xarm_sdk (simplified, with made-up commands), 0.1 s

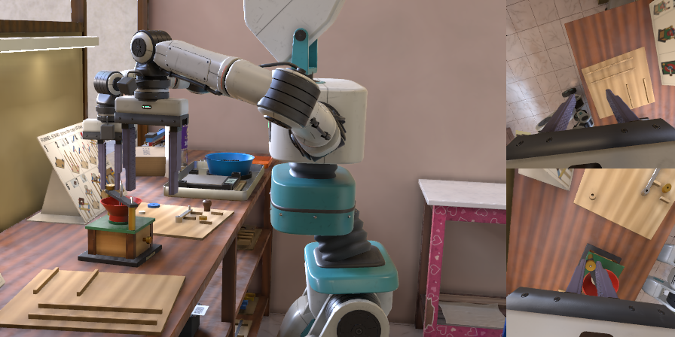R 545 -100 168, 0 0 -100, -100 -3 0, 24. L 370 370 273, 0 0 -100, 97 -24 0, 75. Base. Camera 170 1712 573, 1 -98 -19, -100 -1 3
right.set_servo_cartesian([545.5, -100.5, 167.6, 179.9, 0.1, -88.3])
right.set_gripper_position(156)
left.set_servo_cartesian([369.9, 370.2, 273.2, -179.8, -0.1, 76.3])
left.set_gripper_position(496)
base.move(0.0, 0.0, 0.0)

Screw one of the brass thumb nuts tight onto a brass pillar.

right.set_servo_cartesian([545.3, -100.5, 167.7, 179.9, -0.4, -115.8])
right.set_gripper_position(89)
left.set_servo_cartesian([370.0, 370.2, 273.2, -179.8, -0.1, 76.3])
base.move(-0.2, 0.0, 0.0)
